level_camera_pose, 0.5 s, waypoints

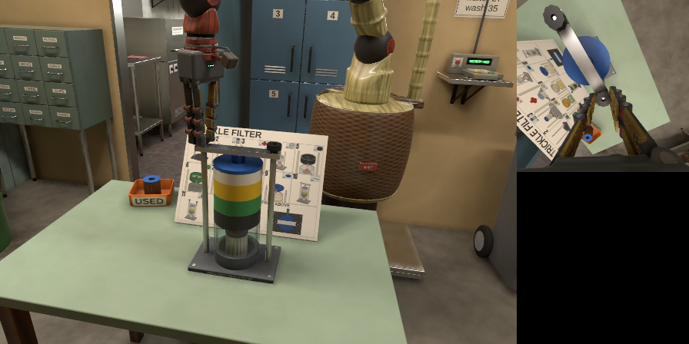R -113 244 766, 0 100 0, -61 0 -79, 28. Camera 572, 1 40 92, 100 -4 0
R472561442500600500439500421028

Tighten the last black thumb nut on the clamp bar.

R472561442500600500402500518020
